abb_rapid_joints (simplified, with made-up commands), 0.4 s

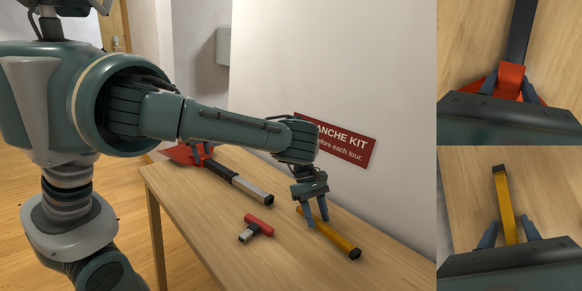R joints 74 46 -105 65 -114 87 -39, 474 -474 23, -23 -53 -82, -92 39 1, 50. L joints 55 20 -67 71 -107 75 124, 510 40 27, -5 -36 -93, -99 15 0, 47. Torso joints 484. Base. Camera -174 -610 542, 69 58 -43, 65 -76 2
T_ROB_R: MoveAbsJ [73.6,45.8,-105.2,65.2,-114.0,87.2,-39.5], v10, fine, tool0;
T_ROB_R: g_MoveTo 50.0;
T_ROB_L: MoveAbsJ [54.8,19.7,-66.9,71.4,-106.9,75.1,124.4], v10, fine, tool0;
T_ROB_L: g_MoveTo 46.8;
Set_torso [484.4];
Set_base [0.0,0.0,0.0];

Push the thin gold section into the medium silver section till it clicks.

T_ROB_R: MoveAbsJ [73.3,45.8,-105.2,65.0,-114.1,86.8,-39.6], v10, fine, tool0;
T_ROB_R: g_MoveTo 10.0;
T_ROB_L: MoveAbsJ [54.7,20.0,-66.8,71.9,-107.0,74.8,124.4], v10, fine, tool0;
T_ROB_L: g_MoveTo 36.9;
Set_base [-0.2,-0.1,0.0];
